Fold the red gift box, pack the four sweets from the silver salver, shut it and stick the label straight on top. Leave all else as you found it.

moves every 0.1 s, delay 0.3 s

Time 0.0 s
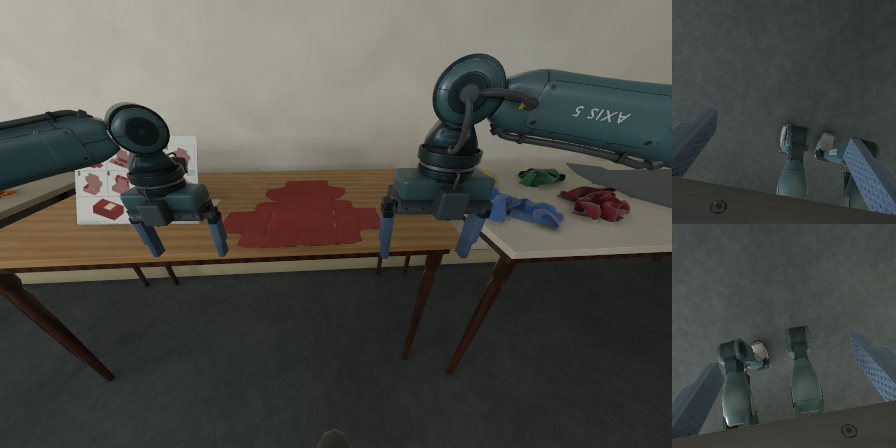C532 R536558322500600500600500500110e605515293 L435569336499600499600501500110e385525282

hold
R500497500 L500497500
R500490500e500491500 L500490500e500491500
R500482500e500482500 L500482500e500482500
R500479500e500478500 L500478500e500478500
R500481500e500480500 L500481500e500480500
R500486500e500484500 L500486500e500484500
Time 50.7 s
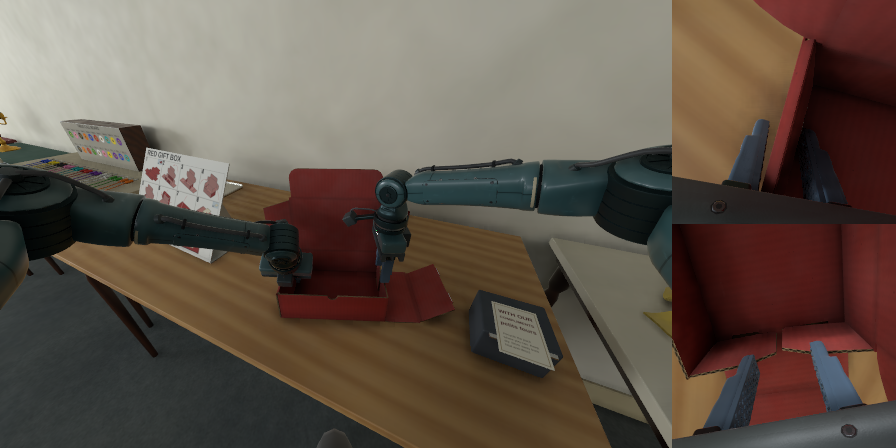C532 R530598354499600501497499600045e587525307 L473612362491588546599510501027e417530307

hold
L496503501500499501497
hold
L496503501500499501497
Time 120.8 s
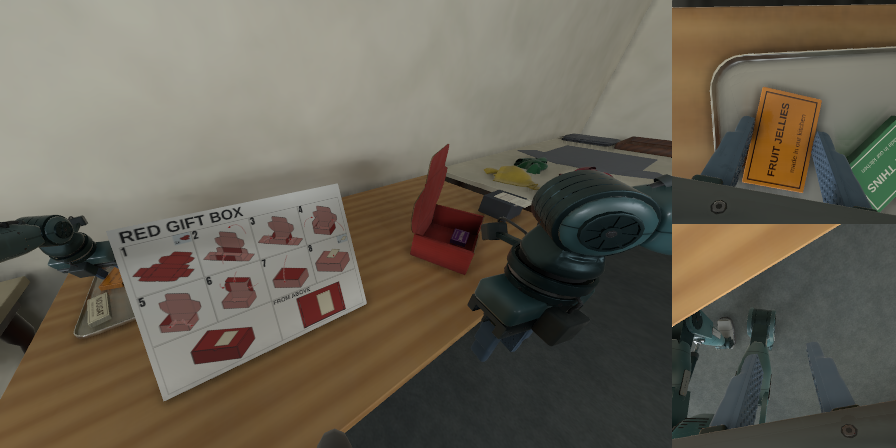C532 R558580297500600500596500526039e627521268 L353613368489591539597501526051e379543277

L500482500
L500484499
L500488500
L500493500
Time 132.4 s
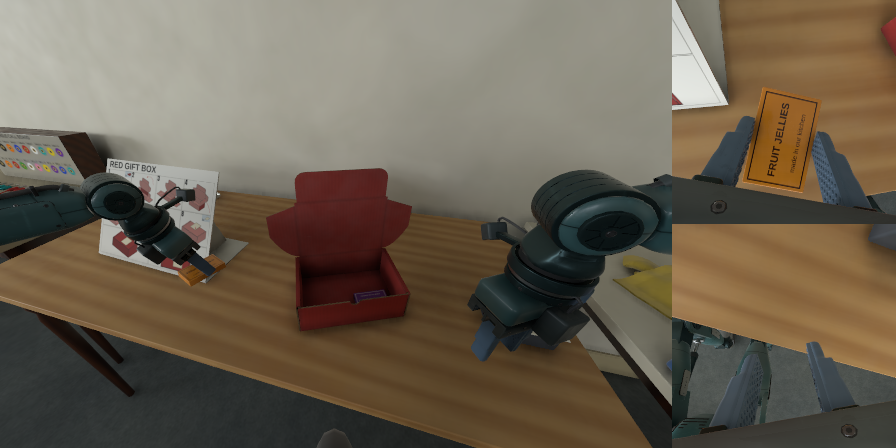C532 R558580297500600500596500526039e627521268 L436589347521594528576502435051e378532273

L565500487499522500500
L566499492499522501500e537492538
L566499499499522501500e546492540
L563501504499521501500e549496537
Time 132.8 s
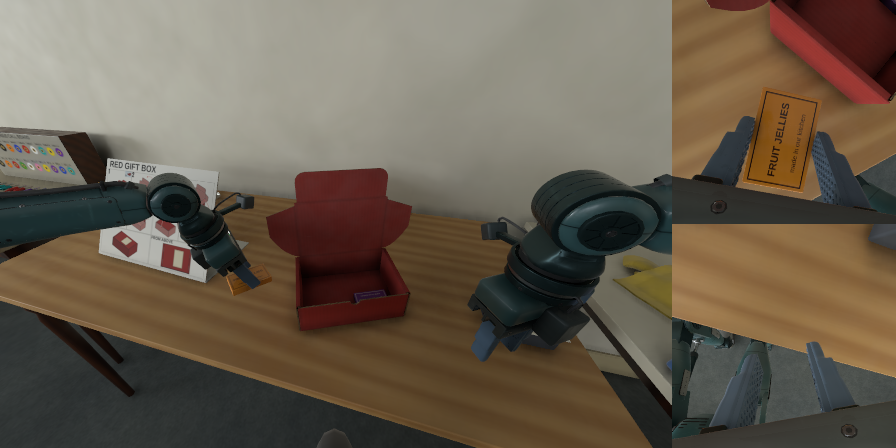C532 R558580297500600500596500526039e627521268 L465589340528594517550500414051e388529287

L552511505500517500500
L538522505500512500500
L520533504500507500500
L506539503
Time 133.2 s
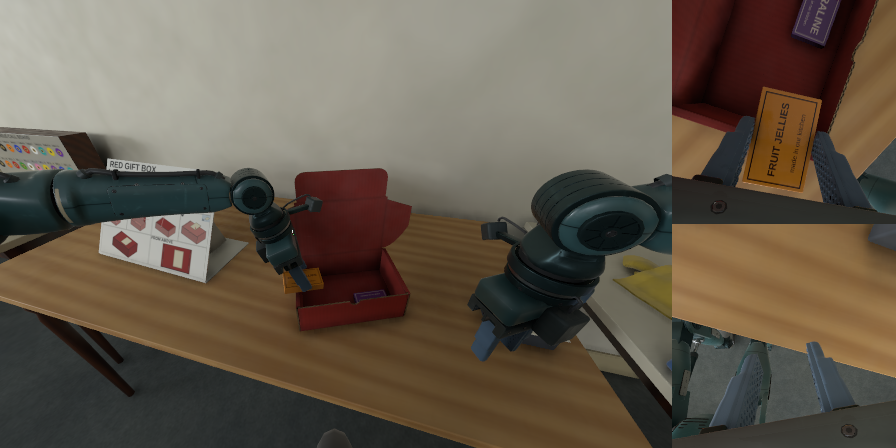C532 R558580297500600500596500526039e627521268 L491591340530595506521500402051e408528303

L499538501e502516503
L498532500
L499524500
L499518501
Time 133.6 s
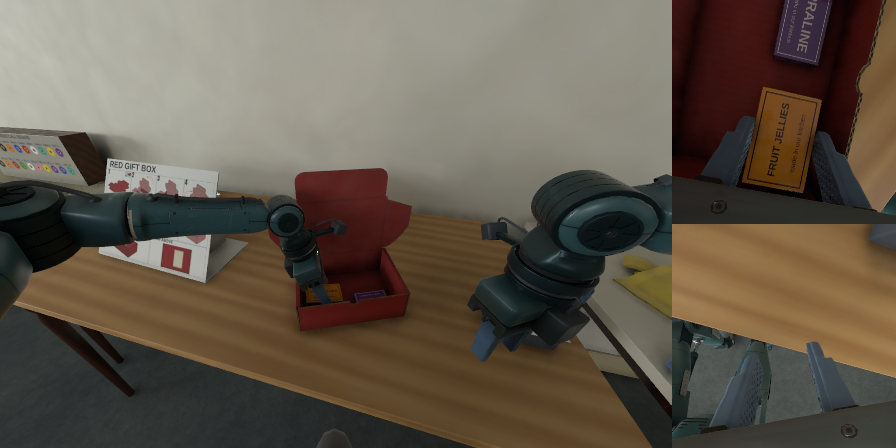C532 R558580297500600500596500526039e627521268 L497606341531595504515499401051e415536307

L499510500
L499505500500499500510
L499504500500500500509
hold
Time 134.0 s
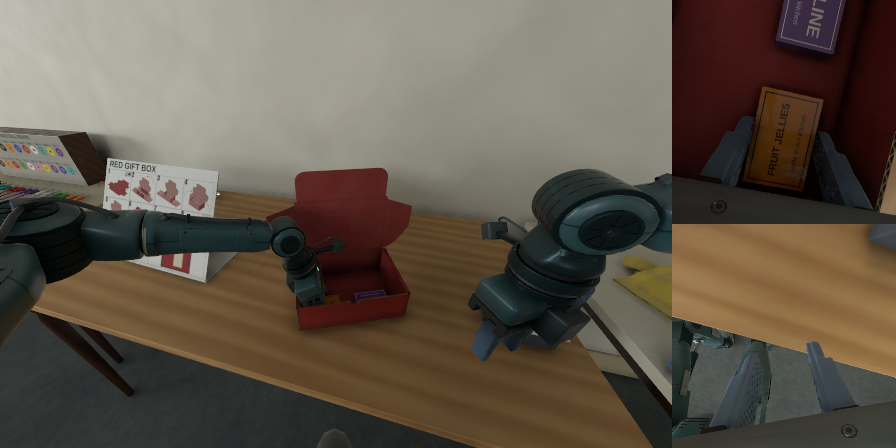C532 R558579297500600500596500526039e627521268 L497614342531595504515500401051e415540308

L500499500
hold
hold
hold
hold
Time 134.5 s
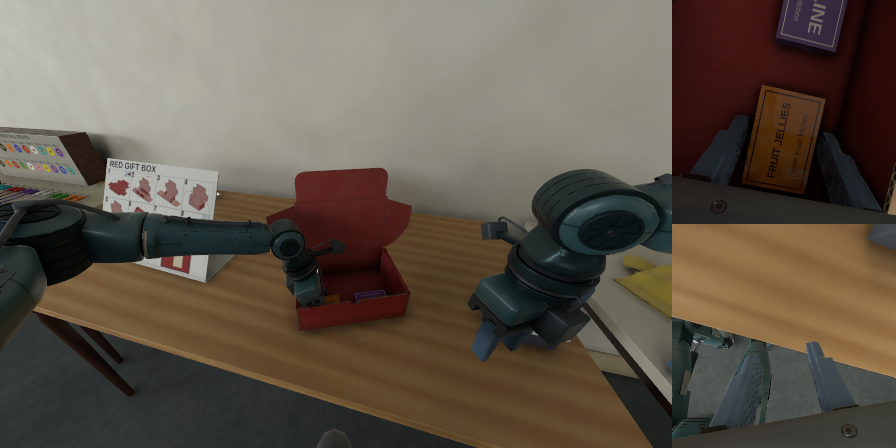C532 R558579297500600500596500526039e627521268 L497615341531595504515500401060e415540307

hold
L500499499
hold
L500500500
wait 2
L500487500
L500472500
L500455500e497475496
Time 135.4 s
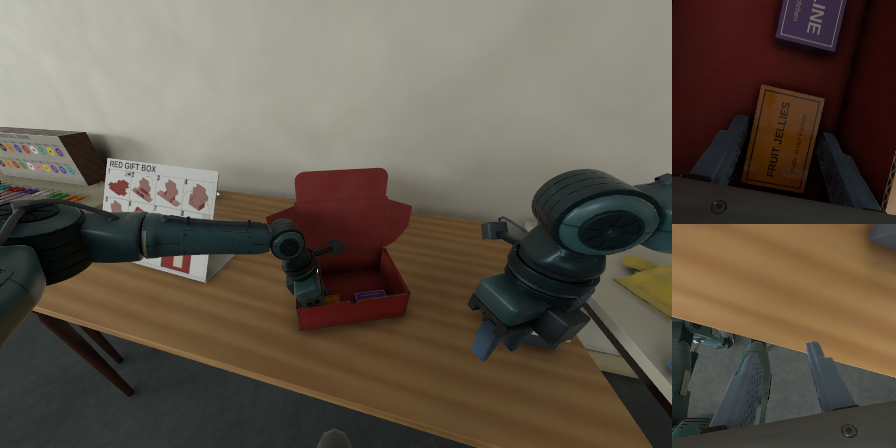C532 R558579297500600500596500526039e627521268 L497614341531595505515500401060e415540307

L497446499500498500532
L477454496500487501500
L454471493499476501500
L439487492499469501500e454487466
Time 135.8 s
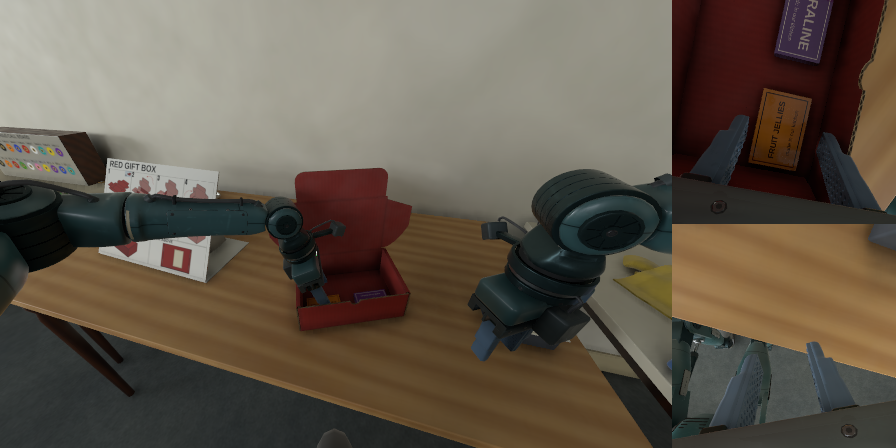C532 R558580297500600500596500526039e627521268 L496597341531595505516500401060e413531305

L433497493498465502500e456492463
L431501496498464501500e459499461
L430502499498464501500e463504461
L429501502498464501500e469506462
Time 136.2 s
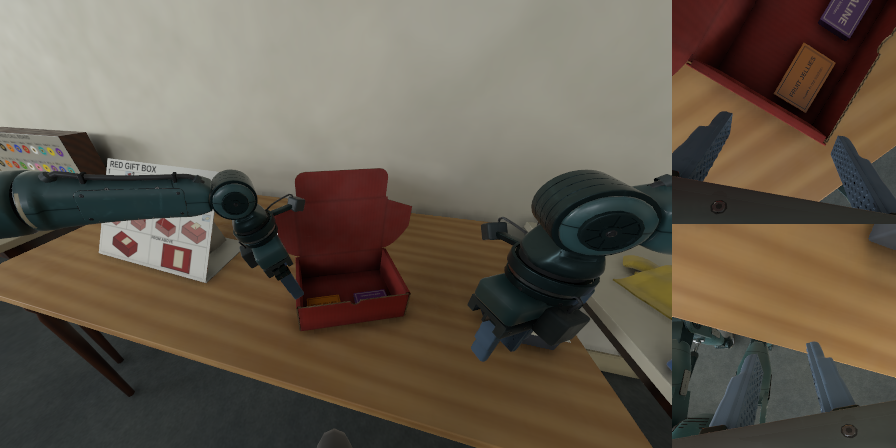C532 R558580297500600500596500526039e627521268 L472589338524596516557500418093e394525292

L429501503498463501500e474508464
L429501503497463501500e479509467
L429501502497464501500
L429501502498464501500
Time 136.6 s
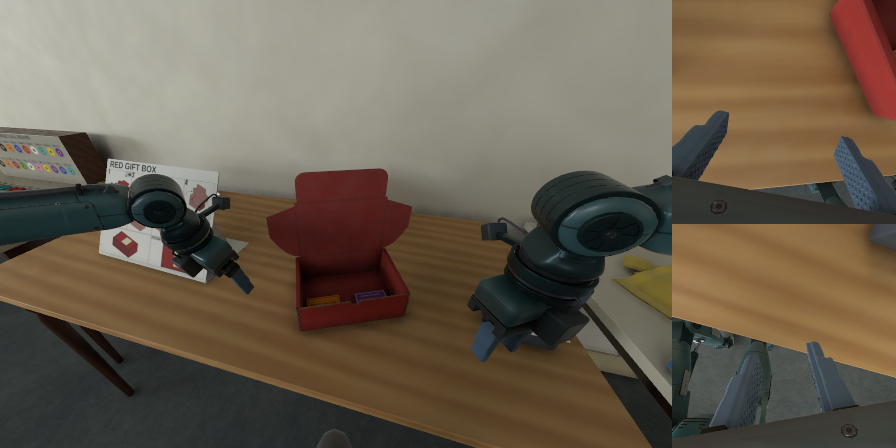C532 R558580297500600500596500526039e627521268 L441589338512596524592499461092e380528274

L429500502498463501500
L430500502498464500500
L430501503498464500500e495504487
L430501503498464500500e498501494
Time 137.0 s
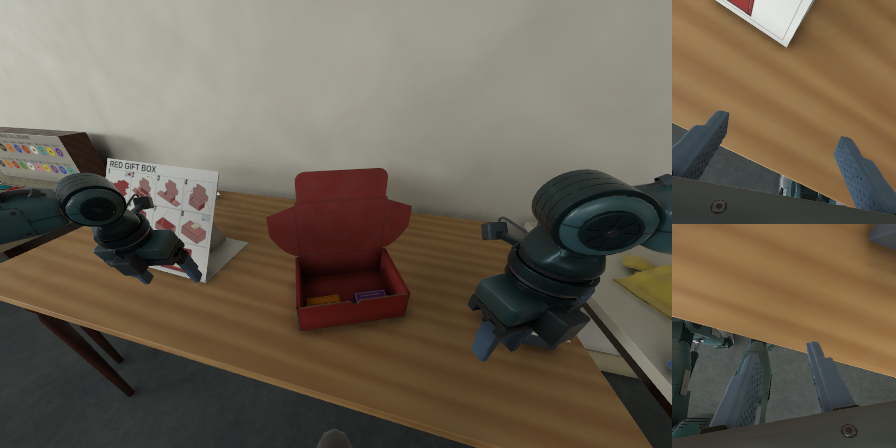C532 R558580297500600500596500526039e627521268 L410589339498597523599499516092e373533262

L431500503498465499500e499501497
L431500502499465499500e501499504
L431501503499465500500
L434500503499466500500
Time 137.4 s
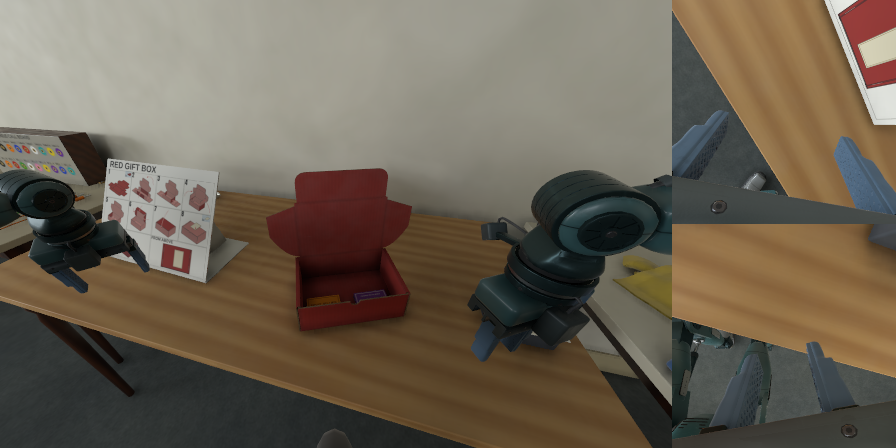C532 R558580297500600500596500526039e627521268 L379589341488598516576499565092e371534258

L440500503499468499500
L453500502499475499500
L468500502499483500500
L484499502500492501500
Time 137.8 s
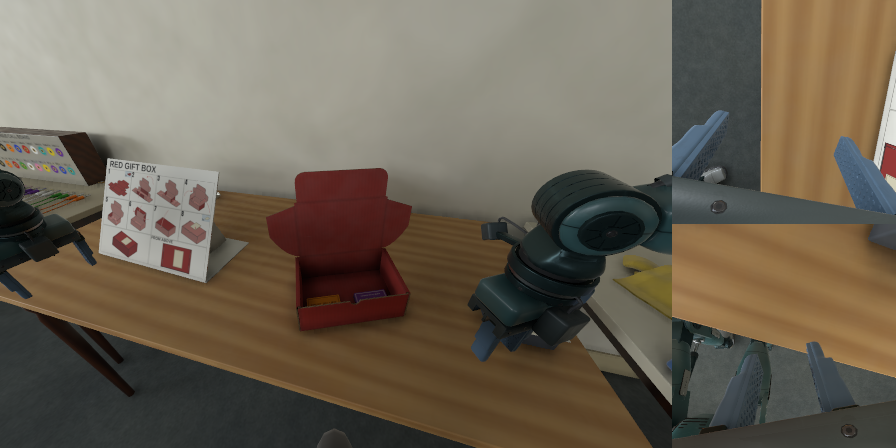C532 R558580297500600500596500526039e627521268 L350589341484598506533499595092e374533264

hold
hold
hold
L500500501500500500500
